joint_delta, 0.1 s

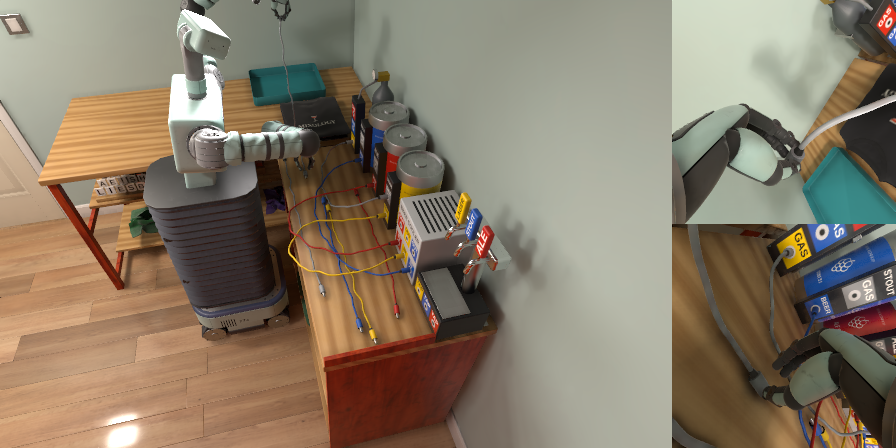R joints 90 12 -97 106 93 -131 161, 383 26 39, 5 -30 -95, 100 -3 6, 21, tips 13 23 105, 20 56 105, 6 56 105. L joints 37 126 5 102 137 -100 44, 391 437 488, 0 32 -95, -100 2 0, 9, tips 10 -27 104, 22 -47 106, 5 -50 105. Torso joints 235. Base. Camera 204 -1322 1114, 15 67 -72, 97 -23 -1

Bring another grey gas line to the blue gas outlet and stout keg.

R482486488476479509492501t500500500i500500500m500500500 L500500500500501500500491t503478491i495514494m499511495 B500500500
